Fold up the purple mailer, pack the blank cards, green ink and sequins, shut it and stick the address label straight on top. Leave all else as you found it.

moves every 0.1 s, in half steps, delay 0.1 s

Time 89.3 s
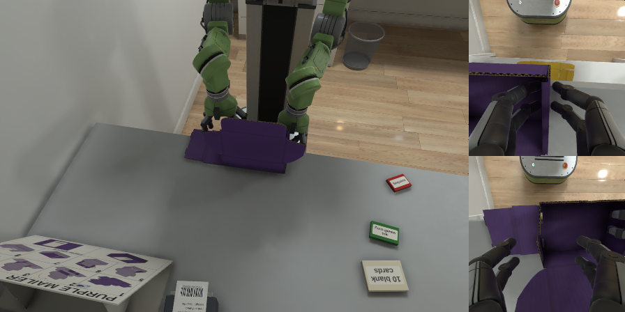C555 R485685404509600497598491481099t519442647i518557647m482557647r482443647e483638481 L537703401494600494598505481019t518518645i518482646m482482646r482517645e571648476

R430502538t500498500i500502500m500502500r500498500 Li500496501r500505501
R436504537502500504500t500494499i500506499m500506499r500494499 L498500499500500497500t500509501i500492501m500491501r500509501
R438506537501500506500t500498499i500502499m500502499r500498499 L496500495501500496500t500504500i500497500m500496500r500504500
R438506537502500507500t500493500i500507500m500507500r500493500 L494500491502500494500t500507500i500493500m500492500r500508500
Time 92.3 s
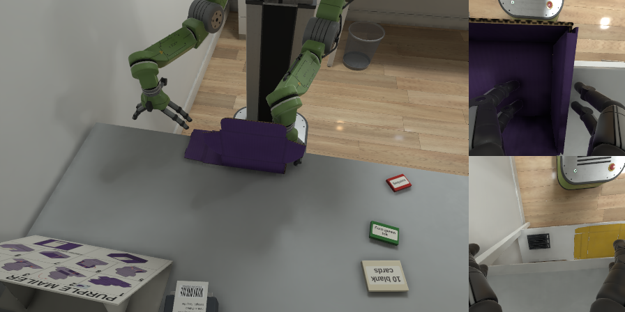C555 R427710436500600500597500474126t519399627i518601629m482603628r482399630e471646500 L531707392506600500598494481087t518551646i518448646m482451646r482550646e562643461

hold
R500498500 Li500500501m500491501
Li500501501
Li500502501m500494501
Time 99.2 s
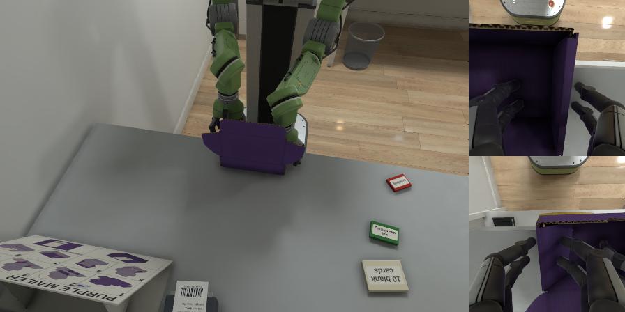C555 R489697408498599489598500481036t519475646i518528648m482524647r482461651e486645491 L531707391504600500598496481086t518551646i518449646m482452646r482550646e562643461

Rm500499500r500512496 L503504510m500497501
R497502508500500497500t500502500i500495499m500497499r500509497 L501504508501500496500m500497501
R497506508502498494500t500505499i500490498m500491498r500510497
R497510508505498494500t500505499i500490498r500509498 L502506504
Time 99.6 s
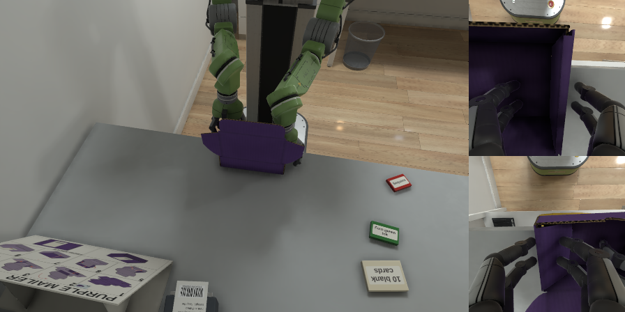C555 R489696408499599489598499480036t519476646i518527647m482523647r482476647e485645491 L531707392505600499598495481086t518551646i518449646m482451647r482550646e562643461

R497510508505498494500m500494498 Lm500497500
R500512507i500493498
R501514506
R502516504502500501500t500501500i500498500m500498500r500502500
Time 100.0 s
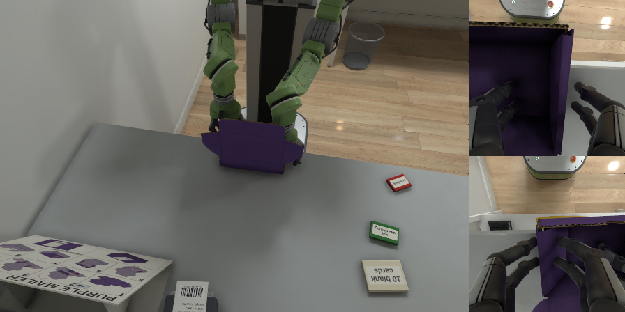C555 R488698409503600491598495481025t518480646i518520645m482518645r482481645e484645491 L531707392505600499598495481086t518551646i518449646m482450646r482550646e562643461

R502516504502500504500t500499500i500502500m500501501r500501500
R502516504t500498500i500504501m500503501r500499500
R503516502502500504500i500504501m500503501r500499500
R502514501i500501500 Lm500497501
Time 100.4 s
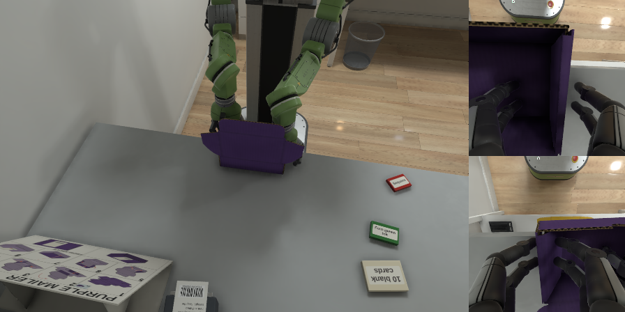C555 R489701410501600492598497481028t518478646i518522646m482520645r482479646e485646491 L531707392505600499598495481086t518551646i518449646m482450646r482550646e562643461

R500512500500500503500t500503499i500495499m500495499r500505499
R500510503500500503500t500505499i500492498m500492498r500508498 Lm500496501
R500506503t500506499i500492498m500491498r500508498
Ri500493498m500492498r500509497
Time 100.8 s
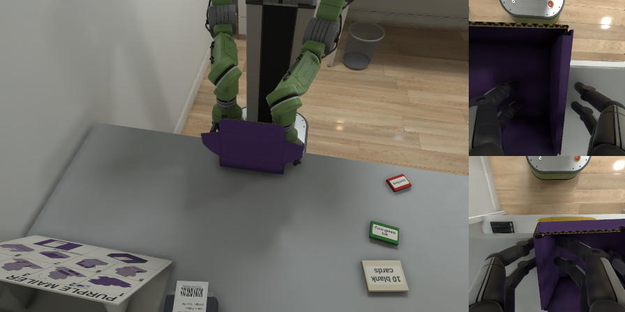C555 R489702410499600493598499481025t518479645i518520645m482518645r482480645e485646491 L531707392505600499598495481086t518551646i518449646m482450647r482550646e562643461

Rt500503499i500496499m500495499r500506498 Lm500496500
Rt500501500i500501501m500499500r500503500
Rt500499500i500503501m500501500r500500501 Lm500495500
Ri500504501m500502501
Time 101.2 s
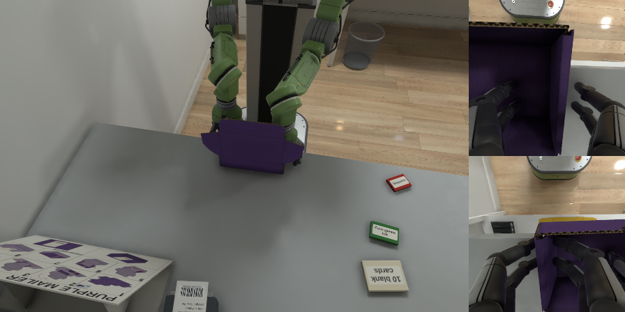C555 R488703410499600493598500481021t518481645i518517645m482516645r482482645e485646491 L531707392505600499598495481086t518551646i518449646m482450647r482550646e562643461

R502504501t500504499i500496499m500494498r500508498
R496504502500500497500t500511497i500486495m500485495r500517494
R493502502499500494500t500512496i500484494m500484494r500518493
R493502502498500493500t500512496i500484494m500482493r500519493
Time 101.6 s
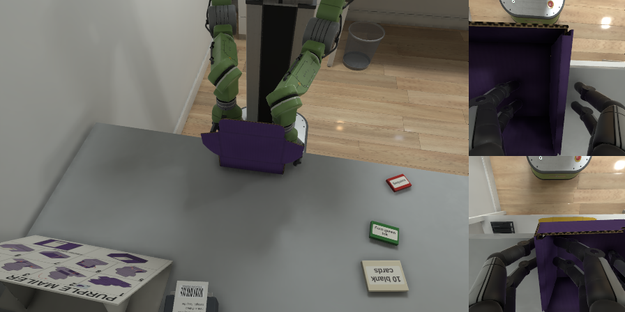C555 R488703410500600493598499481019t518482645i518517645m482516645r482483645e485646491 L531707392505600499598495481086t518551646i518449646m482450647r482550646e562643461

R493500502499500494500t500512495i500483493m500481492r500519492
R493500502499500494500t500512496i500482493m500479491r500520492 Lm500495499
R493502502499500494500i500481492r500519492 L499478504
R490502503499500494500 L496440505502500494500
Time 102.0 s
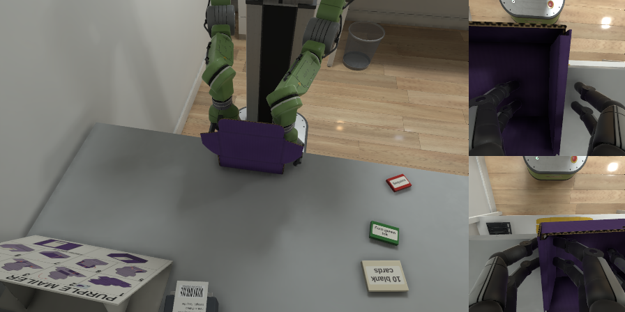C555 R487703410505600492598494482016t518485644i518516645m482516645r482485645e484647492 L531707392505600499598495481086t518551646i518449646m482448647r482550646e562643461

L492412501m500501500
L490408503501498496500t500498500i500502500r500498500
L469430505499498504500t500499500m500503500
L438460504498500513500t500494500i500509500m500510501r500491500
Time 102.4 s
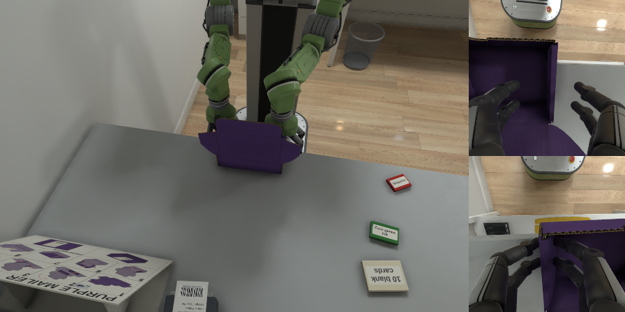C555 R486703410507599492598491482016t518485645i518516645m482516645r482485644e483647492 L529691392508600500598492482085t518551646i518449646m482446646r482550646e560638460

L420486504496500519500t500499500i500501500m500504500r500500501
L413502503495500524500t500496500i500507500m500508500r500493500
L412508502494500525500t500501500i500498500m500499500r500503500
L412508502493500527500m500499500
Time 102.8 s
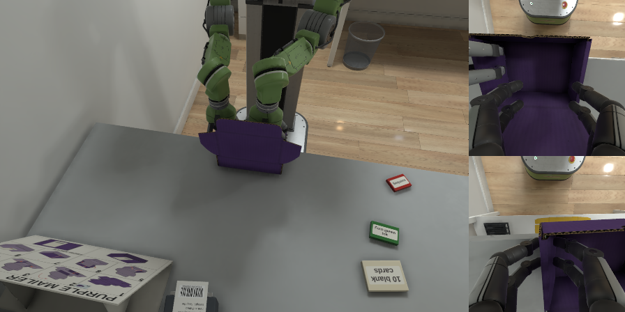C555 R486703410507599492598492481016t518485645i518516645m482516645r482485644e483647492 L513687393495600497598505482077t518547646i518454646m482453646r482546647e557636459

L438504504495500521500
Li500498500
hold
L502500501
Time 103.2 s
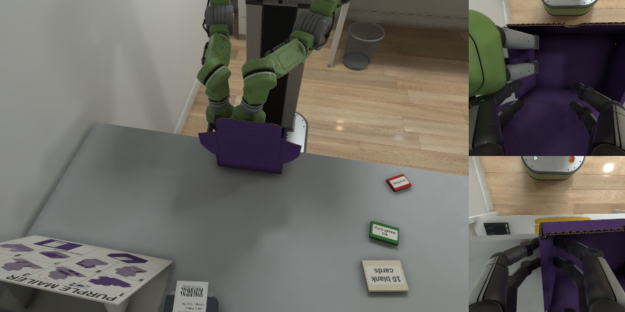C555 R486703410507599492598491481015t518485645i518516645m482516645r482485644e483647493 L500688393482598494597517482079t518548646i518453646m482452646r482548647e554637460

Rt500511495i500480491m500477489r500519492
Rt500520490i500468482m500466480r500530483 L496502502
Rt500523488i500465479m500463477r500534480 L493504502
R500500503i500467480 L492506501499502502500
